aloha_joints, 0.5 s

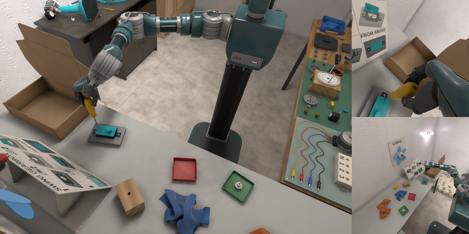R joints 85 69 -79 86 -129 101 -85, 541 -510 999, 0 0 -100, 11 -99 0, 19, tips 15 27 125, 24 62 125, 6 60 125, -10 43 55, -22 41 50. Torso joints 673. Base. Camera 1000 -4 1645, -62 -20 -76, -36 93 5
[1.483, 1.203, -1.384, 1.498, -2.259, 1.759, -1.482, 0.20, 0.015, 0.027, 0.125, 0.024, 0.062, 0.125, 0.006, 0.060, 0.125, -0.010, 0.043, 0.055, -0.022, 0.041, 0.050, 0.673, 0.000, 0.000, 0.000]

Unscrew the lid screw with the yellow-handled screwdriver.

[1.512, 1.142, -1.443, 1.412, -2.235, 1.843, -1.335, 0.04, 0.018, 0.046, 0.119, 0.021, 0.048, 0.120, 0.006, 0.057, 0.124, -0.010, 0.042, 0.056, -0.022, 0.041, 0.050, 0.671, 0.000, 0.000, 0.000]
